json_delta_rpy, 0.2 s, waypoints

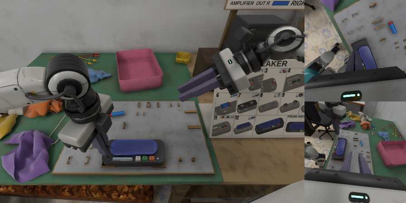R 440 -232 213, 31 71 -63, 93 -37 4, 26. L 388 37 116, 1 0 -100, 81 -59 1, 2. Base. Head -19 45. Camera 147 -27 521, 67 -23 -71, -33 -94 0

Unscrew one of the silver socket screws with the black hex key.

{"right": {"position": {"x": -0.3, "y": -0.1, "z": 0.2}, "rotation": {"roll": 0.2, "pitch": 0.5, "yaw": -0.1}}, "left": {"position": {"x": 0.0, "y": 0.0, "z": 2.0}, "rotation": {"roll": 0.0, "pitch": 0.1, "yaw": -0.7}, "grip": 0.00}}
